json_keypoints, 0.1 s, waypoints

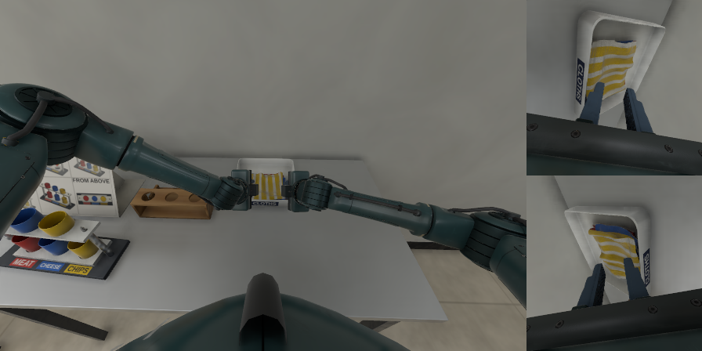R 557 -80 107, 71 20 -68, -69 1 -72, 28. L 560 41 110, 72 -20 -67, 68 0 73, 29. Base. Head 0 43. Camera 112 0 582, 73 0 -68, 0 -100 0
{"right": {"points": [471.6, -103.6, 187.6, 573.3, -80.2, 123.8, 540.5, -79.9, 89.3]}, "left": {"points": [474.1, 64.5, 190.6, 576.7, 40.5, 128.1, 543.3, 40.7, 92.4]}, "base": [0.0, 0.0, 0.000], "head": [-0.001, 0.750]}

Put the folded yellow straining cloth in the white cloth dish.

{"right": {"points": [466.0, -109.2, 210.1, 572.3, -86.5, 151.4, 532.5, -86.3, 108.6]}, "left": {"points": [469.1, 75.2, 212.9, 575.9, 51.5, 155.4, 536.3, 51.2, 112.0]}, "base": [0.0, 0.7, 0.000], "head": [0.003, 0.750]}
